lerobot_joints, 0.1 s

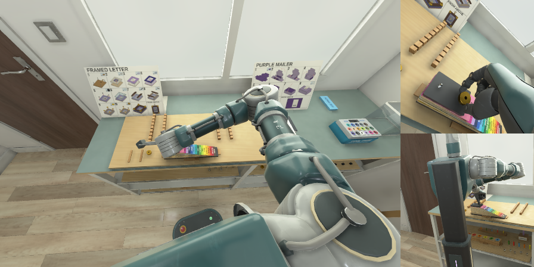R joints 74 28 -104 118 32 -92 113, 458 -8 897, 0 0 -100, 96 -26 0, 5, tips 3 32 124, 26 59 125, 6 45 69, -10 42 62, -22 41 56. Torso joints 757. Base. Head -18 56. Camera 121 -25 1466, 53 -17 -83, -31 -95 0
{"j1.pos": 73.8, "j2.pos": 27.6, "j3.pos": -104.2, "j4.pos": 117.8, "j5.pos": 32.0, "j6.pos": -92.1, "j7.pos": 112.8, "grip.pos": 5, "thumb_x.pos": 3.0, "thumb_y.pos": 32.4, "thumb_z.pos": 124.3, "index_x.pos": 25.7, "index_y.pos": 59.5, "index_z.pos": 125.2, "middle_x.pos": 6.1, "middle_y.pos": 45.1, "middle_z.pos": 69.0, "ring_x.pos": -10.0, "ring_y.pos": 41.8, "ring_z.pos": 61.6, "little_x.pos": -21.5, "little_y.pos": 40.7, "little_z.pos": 56.0, "t1.pos": 756.9, "forward.pos": 0.0, "left.pos": 0.0, "turn_left.pos": 0.0, "pan.pos": -18.3, "tilt.pos": 56.0}

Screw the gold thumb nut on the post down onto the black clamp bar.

{"j1.pos": 73.8, "j2.pos": 27.6, "j3.pos": -104.2, "j4.pos": 117.8, "j5.pos": 32.0, "j6.pos": -92.1, "j7.pos": 112.8, "grip.pos": 0, "thumb_x.pos": 14.4, "thumb_y.pos": 41.6, "thumb_z.pos": 121.6, "index_x.pos": 19.6, "index_y.pos": 51.0, "index_z.pos": 121.2, "middle_x.pos": 6.1, "middle_y.pos": 45.1, "middle_z.pos": 68.6, "ring_x.pos": -10.1, "ring_y.pos": 41.8, "ring_z.pos": 61.7, "little_x.pos": -21.8, "little_y.pos": 40.7, "little_z.pos": 55.7, "t1.pos": 756.9, "forward.pos": 0.0, "left.pos": 0.0, "turn_left.pos": 0.0, "pan.pos": -18.2, "tilt.pos": 56.0}
